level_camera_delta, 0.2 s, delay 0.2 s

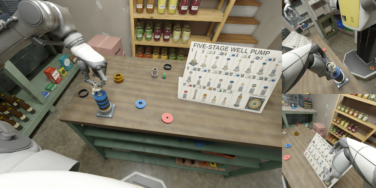R 468 158 315, -28 96 -7, -24 0 97, 38, tips 13 14 127, 17 88 129, 7 47 80, -11 43 71. L -172 330 326, -7 98 -19, -96 -1 29, 4, tips 17 -37 122, 19 -64 123, 7 -49 68, -11 -47 60. Base. Camera 511, 0 76 65, 100 0 0

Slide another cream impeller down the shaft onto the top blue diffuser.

R500500500500500500501t500500500m500500500r500500499 L500503500500500500496t500493498i501506498m500500500r500500500
